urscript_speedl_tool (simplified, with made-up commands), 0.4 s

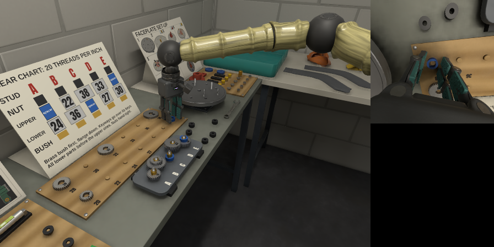R -45 486 831, 0 100 0, -77 0 -64, 36. Camera 509, 1 53 85, 100 -1 0

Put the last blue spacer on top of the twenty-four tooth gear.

speedl(in_tool([0.001, 0.000, 0.002, 0.00, 0.00, 0.00]), a=5)
rq_move(255)
